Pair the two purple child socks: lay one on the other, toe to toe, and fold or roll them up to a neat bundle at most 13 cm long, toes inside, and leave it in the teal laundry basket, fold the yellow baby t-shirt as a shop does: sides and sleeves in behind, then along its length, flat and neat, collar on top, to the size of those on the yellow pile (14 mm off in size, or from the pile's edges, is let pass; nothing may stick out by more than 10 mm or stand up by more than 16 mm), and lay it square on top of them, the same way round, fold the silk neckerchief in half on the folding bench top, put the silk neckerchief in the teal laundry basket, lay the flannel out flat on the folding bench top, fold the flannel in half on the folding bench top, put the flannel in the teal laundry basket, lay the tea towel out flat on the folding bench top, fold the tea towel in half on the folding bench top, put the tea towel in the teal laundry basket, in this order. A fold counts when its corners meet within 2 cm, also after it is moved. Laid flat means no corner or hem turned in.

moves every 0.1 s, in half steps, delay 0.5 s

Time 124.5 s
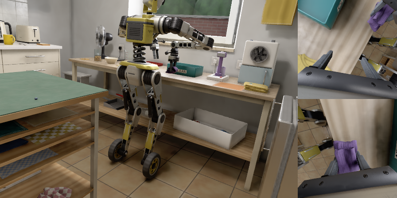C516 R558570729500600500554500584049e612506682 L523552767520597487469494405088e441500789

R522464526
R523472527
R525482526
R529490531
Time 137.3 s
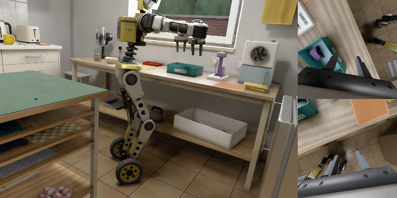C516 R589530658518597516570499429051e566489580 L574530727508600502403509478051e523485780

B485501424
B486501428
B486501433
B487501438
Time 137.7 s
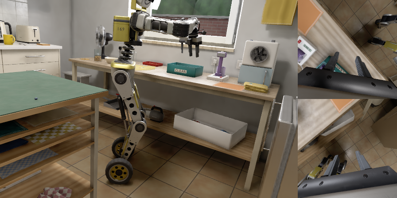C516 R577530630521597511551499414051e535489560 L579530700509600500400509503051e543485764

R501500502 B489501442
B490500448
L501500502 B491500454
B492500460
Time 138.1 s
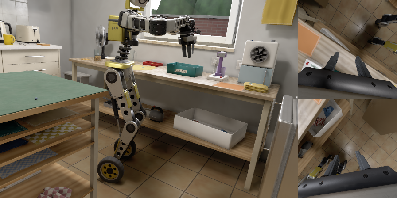C516 R561530608523597506531499405051e505489548 L578530676508600498403509524051e556485747

B493501466
R501500502 B495500474
B496500481
R501500502 B498500488
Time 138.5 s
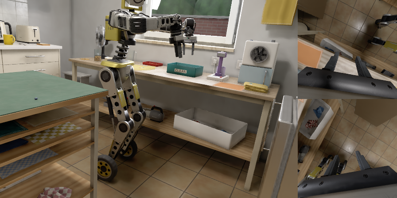C516 R546530595524597502515499401051e482489545 L574530659508600497408509539051e564485732

R501500502 L500500503 B499500494
B494500499
B483500500
B469500500
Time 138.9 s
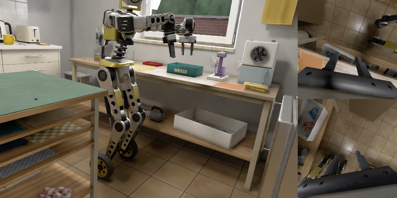C516 R538530589524597500507499400051e469489544 L571530651508600496412509547051e567485724

B457500500
B448500500
B441500500
B437500500
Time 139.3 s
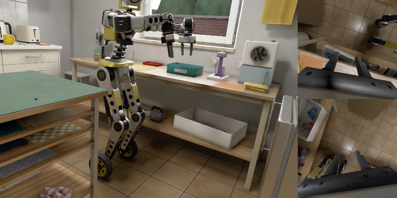C516 R535530589523597500506499400051e465489546 L568530651507600496413508548051e565485725

B436500500
L500500500 B439500500
B444500500
B452500500
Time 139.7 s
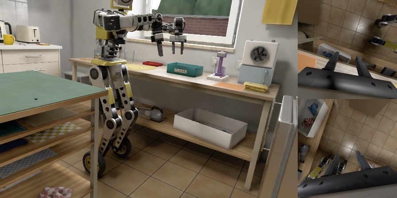C516 R516530600524597500506499400051e447489556 L549530662508600496413509548051e546485735

B462500500
B473500500
B486500500
B497500502
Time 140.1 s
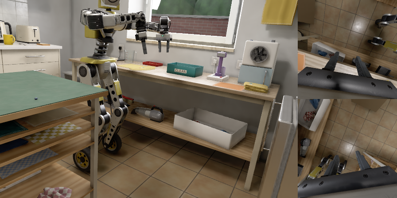C516 R493529613524597500506499400051e424489569 L526529675508600496413509548051e523485748

B501500507
B501500514
B499500521
B498500528
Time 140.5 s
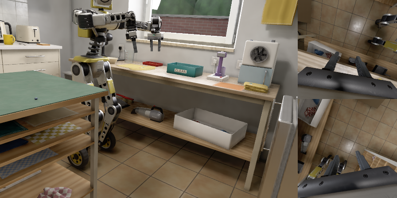C516 R481529619524597500506499400051e413489576 L515529681508600496413509548051e512485755

R501500502 L501500502 B498500535
B498500542
R501500502500498500500 B498500548
B498500554
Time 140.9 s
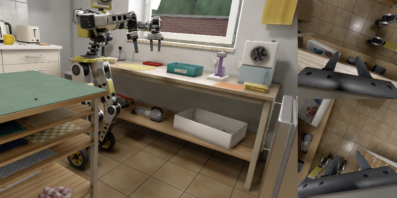C516 R485530622524597501510499400051e418489576 L516530685508600496411509544051e510485759

L498500501500498500500 B498500559
B498500564
B498500568
B497500572
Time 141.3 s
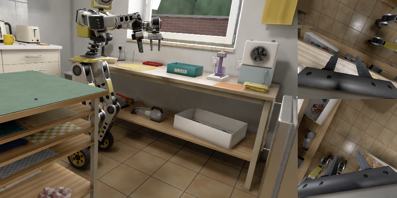C516 R493530634523597504522499402051e432489579 L516530700508600497406509533051e501485772

B497500576
B497499579
R501500502 B497499582
L500500500 B497500583
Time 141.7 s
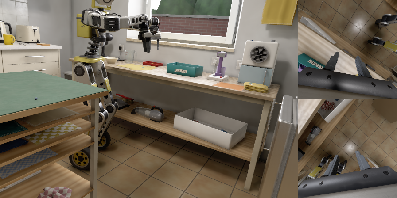C516 R504530655522597509543499410051e453489588 L512530725509600499401509511051e484485790

B497500584
B497500585
L500500500 B497500585
B497500584
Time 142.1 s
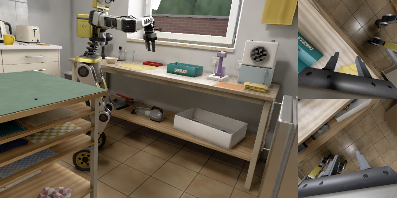C516 R510530678519597513561499421051e476489604 L503530748509600501401509490051e459485808

B497499582
B497499581
B498500578
B498500575
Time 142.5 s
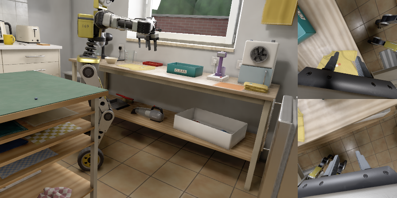C516 R510530711515597518581499441051e497489627 L483530776508600503408509463051e428485820

B498500572
B497500568
B497500563
R499500498 B498500558
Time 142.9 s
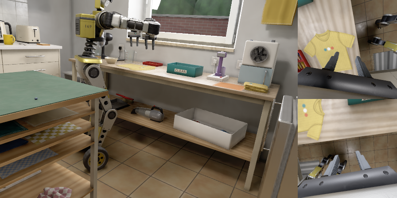C516 R504530734511597521591499460051e510489653 L464530792507600505418509444051e397485823

L502500499 B499500552
R502500499 B499500546
B498500540
B498500534
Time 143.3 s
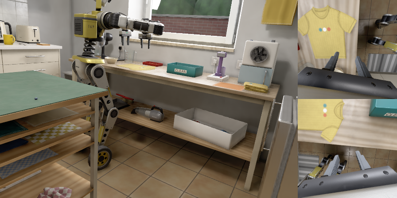C516 R493530755506597523598499479051e516489676 L442530803506600506431509428051e371485820

B499500527
B500500520
L503500500 B500500513
R502500499 L503500500500502500500 B500500506
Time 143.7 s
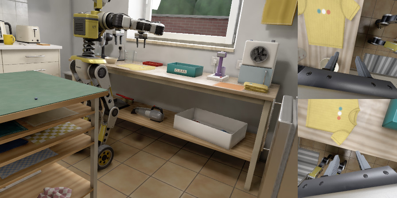C516 R483530769502597523600499495051e518489693 L425530809505600507443509418051e353485815

B506500502
B520500500
B536500500
B548500500
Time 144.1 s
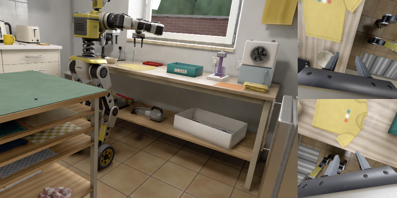C516 R479530773501597524600499500051e518489701 L419530810505600507447509415051e346485812

B554500500
B554500500
B548500500
B536500500
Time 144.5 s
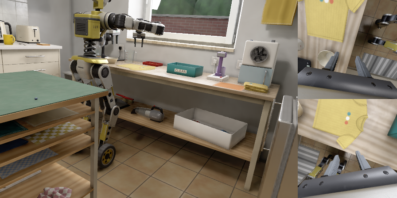C516 R483529779501597524600499500051e522489708 L423529816505600508447509416051e349485818

B521500500
hold
hold
hold
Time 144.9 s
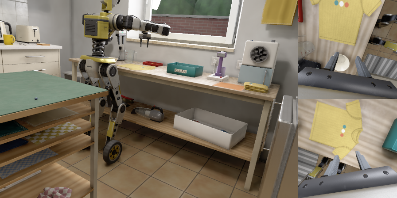C516 R495530799501597524600499500051e534489727 L436530836505600507447509416051e362485837

hold
hold
hold
hold
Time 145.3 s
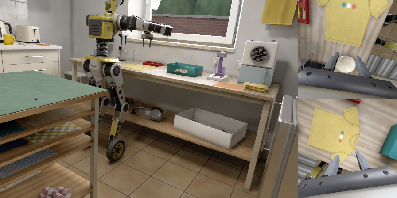C516 R498530803501597524600499500051e537489731 L439530840505600507447509416051e365485842

R500504500 L500504500
R500514500e500514500 L500514500e500514500
R500530500e500532500 L500530500e500532500
R500546500e500544500 L500546500e500544500
R500554500e500548500 L500554500e500548500
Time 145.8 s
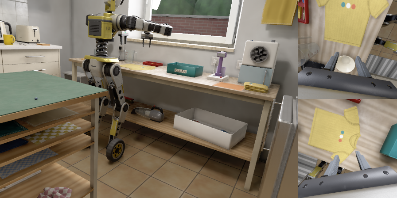C516 R498530803501597524600499500051e537489731 L438530840505600507447509416051e365485841

R500552500e500548500 L500552500e500548500
R500546500e500546500 L500546500e500546500
R500542500e500544500 L500542500e500544500
R500536500e500540500 L500536500e500540500
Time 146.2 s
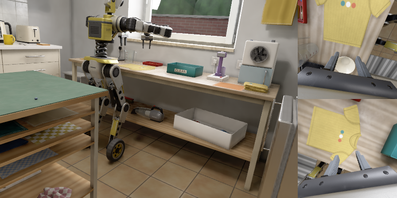C516 R498536803501597524600499500051e537495731 L438536840505600507447509416051e365491842

R500524500e501532502 L500524500e501532502
R500510500
hold
hold
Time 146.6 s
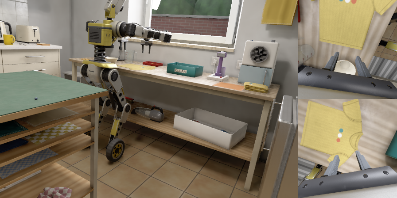C516 R498546803501597524600499500051e537505731 L438547840505600507447509416051e365501842

hold
hold
R509506516 L508508512500500500497
R518512534503500500497 L514514525498500501496
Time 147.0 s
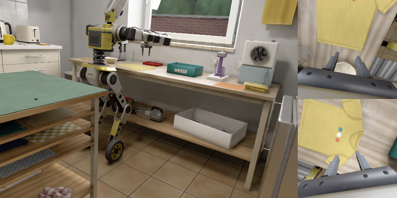C516 R498549803501597524600499500051e537509731 L438549840505600507447509416051e365505842

R526518549506500500500 L520520536
R528520555506500500500 L524522540498500501497
R531522561506500500500 L526524543
R534526568507500499496 L527526548
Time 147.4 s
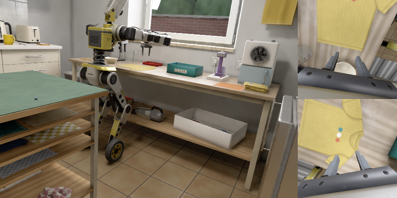C516 R499550805501597524600499500051e537509732 L439550842505600507447509416047e365506842

R535528570508500501500 L527528550498498501500
R535528572508500501500 L528530552498498501495
R535528572508500501500e479506537 L531532552497500500500
R535528572508500501497 L530532551497500500500
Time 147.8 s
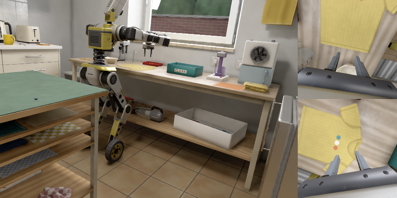C516 R505554816500596527600499500048e535512736 L444555849504600506447507416044e370508842

R534528571510502499500 L527530548498500501500
R530528566 L525530545500498503496
R526528559507500499500 L524530540
R521526553508500501497 L520530536498500501500
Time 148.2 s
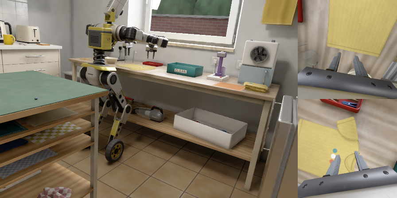C516 R513561833500594533600500500041e531514744 L451562862503600504447504415039e379510842

R518526543507500499500 L516528528
R513524537506500500500 L512524521499498498500
R508522528506500500500 L510522515500498500500
R502522521504500499500 L508522512498500501496
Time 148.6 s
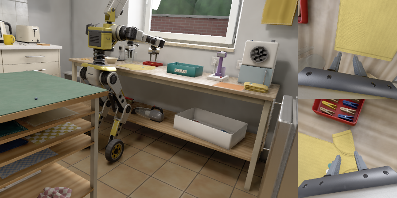C516 R520567847500593537600500500038e524517753 L456568871501600502448503415035e389512840

R501522520504500499500 L506524508498500501500
R501522520504500499497 L505524509498498501500
R500522518504500499500 L505522509498498501500
R499522514 L505520506498498501500
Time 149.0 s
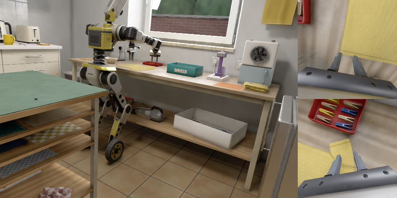C516 R522572854499591541600501500038e518519759 L459574875501600501448501414033e396514838

R499520511503500500500 L504520505
R498516513 L503518503
R499514508503500500500 L500516503498500501500
R498512507 L501512502
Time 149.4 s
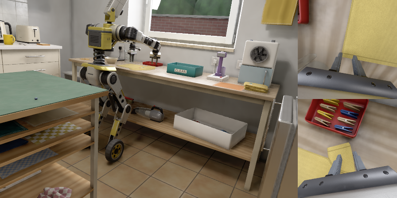C516 R522577857500590543600500500035e514521762 L460578877500600499449499414031e402516835

R501512502 L501510502
R500510500 L501508502
R500508500 L500508500
R500508500 L500506500
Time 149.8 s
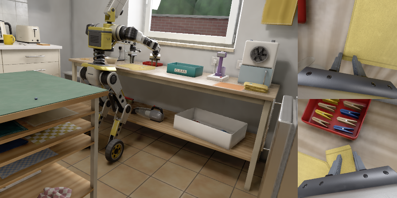C516 R521580860500589545600500500035e510522764 L460582878499600499450498414031e406517833

hold
R500504500 L500506500
hold
hold
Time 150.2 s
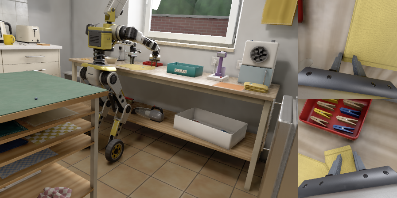C516 R522583860500589545600500500035e509523765 L461584878499600498449498414031e408518832

R500506500500500500492 L500506500500500500494
hold
L498506501500500500497
L500506503500500500490
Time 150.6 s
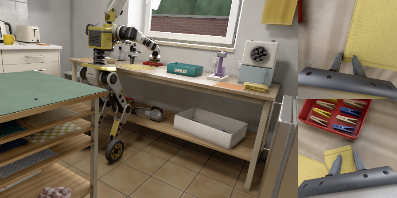C516 R522583860500589546600500500035e509523765 L461584878499600498449498414031e408518832

R502504499499500498495 L500506503500498500496
L501506502502498499504
hold
L500506500500500500500
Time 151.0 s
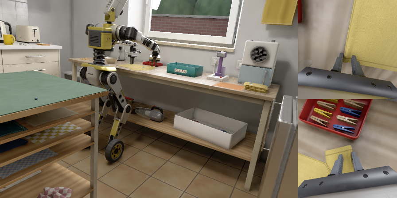C516 R522583860499589546600500500027e509524765 L461584878499600498449498414023e408518832

hold
R501506502498502501494 L500506500500500500493
hold
L498506501
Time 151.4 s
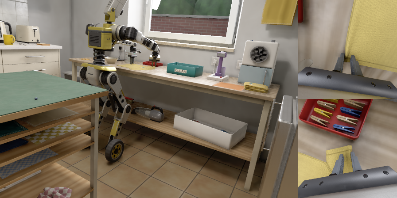C516 R521583860500589546600500501022e509524765 L461584878499600499450499413020e407518832

R502504499
R502504499500500500494 L498506501500500500497
L498506501500500500506
L498506501500500500490
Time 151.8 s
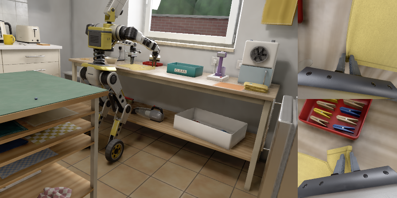C516 R521583860500589546600501500016e509523765 L461584878499600499450498413013e408518832

R503504500499500498500
R503504500499500498497 L498506501500500500505
hold
hold
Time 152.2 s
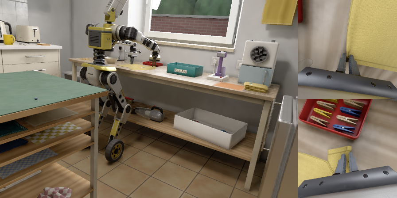C516 R521583860499589546600501500011e509524765 L461584878499600498450498414009e407518832

hold
hold
hold
hold
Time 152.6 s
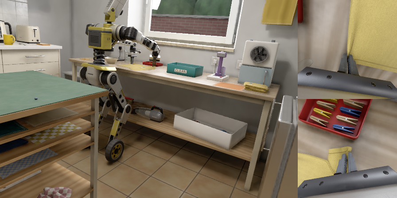C516 R522583860500589546600500500007e509523765 L461584878500600498450499414005e407518832

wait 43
L500506500500500503495
hold
L498506501500500500500
hold
hold
hold
hold
hold
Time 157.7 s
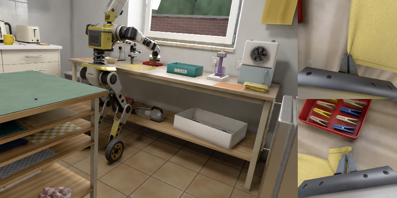C516 R522583860500589546600500500007e509523765 L461584878499600498450498414002e408518832

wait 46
R499500498 L499504498
R497492497502502499500 L499500498502500499500
R496484498503502497495 L499496498503500497500
R495476497505502496500 L497490497504500499500
R492470494505504496500e529488478 L499486496504500499500
R492470491505504496500e530486480 L500482497505500496500e475488514
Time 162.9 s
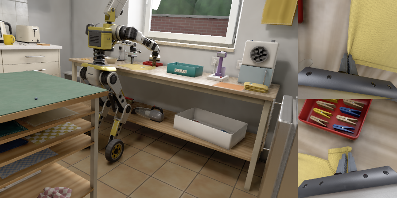C516 R521583860500589545600500500006e509523765 L461584878499600498450498414002e407518832

R494468492506504498500 L500482497505500496500
R492466494506504498500 L497480497505500496500
R491462489506504495500 L497478497505500496500
R490458488508504494500 L499474498507500496500
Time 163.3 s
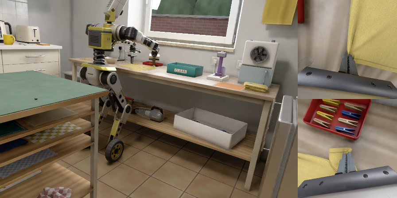C516 R520578859503588548600498498003e514522761 L460582877500600501450501414002e402518835

R488450486508506494500 L497468497509500495500
R487446485508508494500 L497462497510500494500
R486442480509508492500 L497458497510502494500
R486440480512508492500 L500458497510502494500
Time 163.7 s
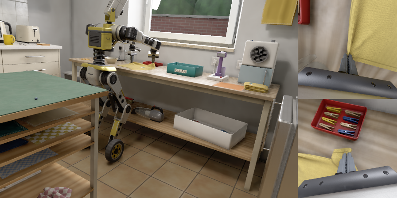C516 R518571857507585552600495494003e520520757 L460578877504600505450506414002e397516837

R487440482510508494500 L500458497510502494500
R487444482509506492500e514474488 L497462497510500494500
R489450483508506494500 L497466497510500494500
R488460486506506495500 L499470498508502494500
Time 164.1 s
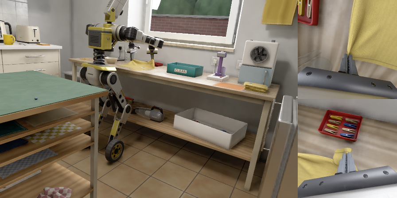C516 R516559854515581557599490489003e525516752 L460570876508599513450515415002e390513840

R494470492505504496500 L500478500505502496500
R496480495504502499500 L500486500503500497500
R499490496
R499498498502500499500 L500498500
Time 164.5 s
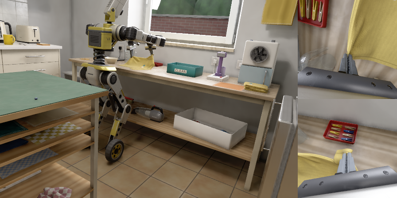C516 R513547850522576561598486483003e528512749 L460561875512597520450524417002e384510841

hold
hold
R500500500
hold
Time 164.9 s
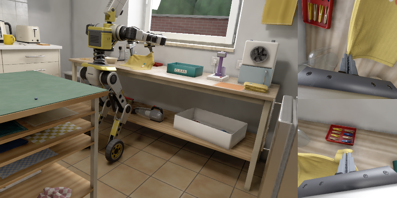C516 R512542848524574563597485480003e529510748 L459558875515596523450527417002e382508841

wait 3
R502488499502502499500 L503488500504500499500
R504474499503504497500 L504474502507500496500
R504460499507504496500 L507462502509502495500
R507454499507504496500 L508456504510502494500e491476502
R509450498509506495500 L511452504512500492500
